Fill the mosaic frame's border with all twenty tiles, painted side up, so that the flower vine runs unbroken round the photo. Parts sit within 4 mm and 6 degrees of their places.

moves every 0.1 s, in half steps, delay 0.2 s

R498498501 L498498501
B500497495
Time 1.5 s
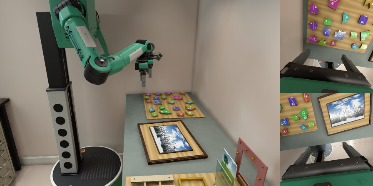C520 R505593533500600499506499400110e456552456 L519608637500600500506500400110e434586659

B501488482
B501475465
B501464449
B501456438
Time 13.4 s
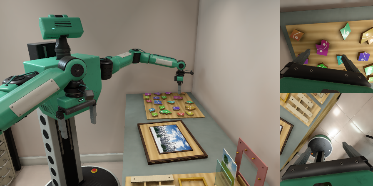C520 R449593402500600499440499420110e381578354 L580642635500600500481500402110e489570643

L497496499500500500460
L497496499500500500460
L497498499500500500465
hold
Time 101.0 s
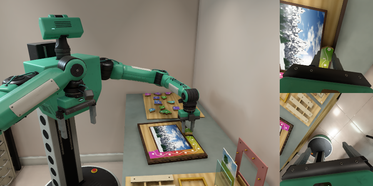C520 R449593402500600499440499420110e381577354 L567653496500600499599500514038e536599584

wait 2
L498504501
L500512500
L499518498
L499518498
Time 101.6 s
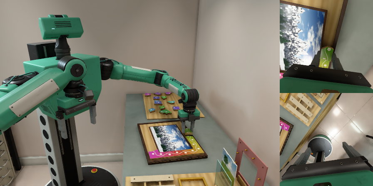C520 R449593402500600499440499420110e381577354 L567654496500600499599500514038e535600584

L497516499
L498512496
L498506496500500500500
hold
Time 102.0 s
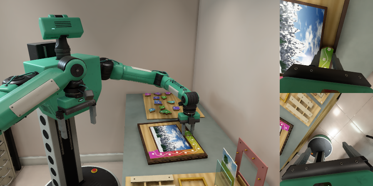C520 R449593402500600499440499420110e381577354 L567658495500600499599500514038e535601584

hold
hold
hold
L498500501500500500513
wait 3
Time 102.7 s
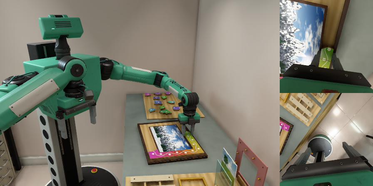C520 R449593402500600499440499420110e381577354 L567658495500600500599500514048e535601583

L498490501
L498476501
L496464506
L492458518
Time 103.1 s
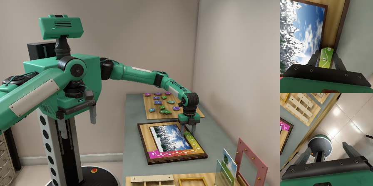C520 R449593402500600499440499420110e381577354 L567657495500600500599500514051e535601583

L487460540
L480466567e485470558
L475476591
L471484607501498502500
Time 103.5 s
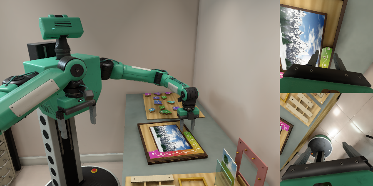C520 R449593402500600499440499420110e381577354 L565649501500600500599500514051e534596591

L466490616
L465496619
L467496618500500500500
L466498616
